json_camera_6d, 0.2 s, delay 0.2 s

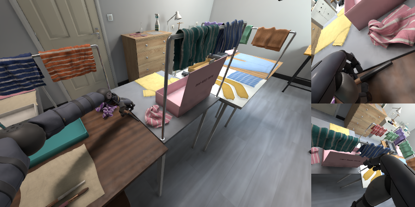R 325 -241 261, 0 77 64, -16 -63 76, 96, tips 15 -12 123, 21 106 124, 4 106 125, -13 107 122, -28 104 102. L -173 63 763, 0 77 63, -61 50 -61, 14, tips 17 -27 107, 17 -68 107, 7 -43 74, -10 -40 66, -21 -39 59. Base. Head -9 40. Camera 1357, 0 -77 -64
{"right": {"position": [0.325, -0.241, 0.261], "rotation": [-0.988, 0.100, -0.120, -0.156, -0.630, 0.761], "gripper": 0.096, "thumb": [0.015, -0.012, 0.123], "index": [0.021, 0.106, 0.124], "middle": [0.004, 0.106, 0.125], "ring": [-0.013, 0.107, 0.122], "little": [-0.028, 0.104, 0.102]}, "left": {"position": [-0.173, 0.063, 0.763], "rotation": [0.795, 0.381, -0.472, -0.606, 0.504, -0.615], "gripper": 0.014, "thumb": [0.017, -0.027, 0.107], "index": [0.017, -0.068, 0.107], "middle": [0.007, -0.043, 0.074], "ring": [-0.010, -0.040, 0.066], "little": [-0.021, -0.039, 0.059]}, "base": [0.000, 0.000, 0.000], "head": [-0.157, 0.690]}

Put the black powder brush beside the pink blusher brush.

{"right": {"position": [0.325, -0.241, 0.260], "rotation": [-0.988, 0.099, -0.120, -0.156, -0.630, 0.761], "gripper": 0.096, "thumb": [0.015, -0.012, 0.123], "index": [0.021, 0.106, 0.124], "middle": [0.004, 0.106, 0.125], "ring": [-0.013, 0.107, 0.122], "little": [-0.028, 0.104, 0.102]}, "left": {"position": [-0.169, 0.052, 0.786], "rotation": [0.754, 0.421, -0.504, -0.657, 0.481, -0.581], "gripper": 0.014, "thumb": [0.017, -0.027, 0.107], "index": [0.018, -0.068, 0.107], "middle": [0.007, -0.043, 0.073], "ring": [-0.010, -0.040, 0.066], "little": [-0.021, -0.039, 0.059]}, "base": [0.000, 0.000, 0.000], "head": [-0.157, 0.690]}
